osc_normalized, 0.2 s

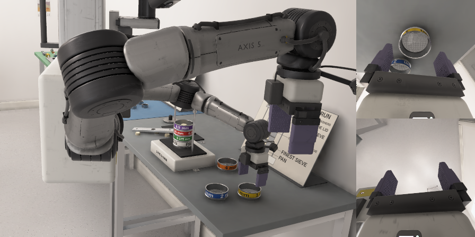R 386 -470 483, 0 0 -100, 0 -100 0, 94. L 562 233 75, 0 0 -100, 35 -94 0, 94. Base. Camera 107 -1139 721, 12 95 -30, 99 -11 5

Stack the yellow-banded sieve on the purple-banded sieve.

[0.000, 0.000, 0.000, 0.000, 0.000, 0.000, -1.00, -0.004, 0.000, -0.019, 0.000, 0.000, 0.000, -1.00, 0.000, 0.000, 0.000]
